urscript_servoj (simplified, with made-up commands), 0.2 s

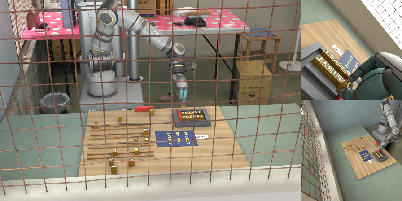R joints -18 21 54 116 -77 61 115, 343 339 77, 18 0 -98, 98 0 18, 3, tips 13 29 104, 13 52 105, 6 38 53. Torso joints 484. Base. Camera 1624 114 743, -89 7 -45, 8 100 -1
servoj([-0.3064, 0.3670, 0.9423, 2.0179, -1.3475, 1.0719, 2.0060])
rq_move(245)
set_thumb([0.013, 0.029, 0.104])
set_index([0.013, 0.052, 0.105])
set_middle([0.006, 0.038, 0.053])
set_torso([0.484])
set_base([0.000, 0.000, 0.0000])

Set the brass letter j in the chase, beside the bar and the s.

servoj([-0.3069, 0.3687, 0.9406, 2.0219, -1.3514, 1.0692, 2.0098])
rq_move(255)
set_thumb([0.014, 0.041, 0.100])
set_index([0.015, 0.040, 0.101])
set_middle([0.006, 0.038, 0.052])
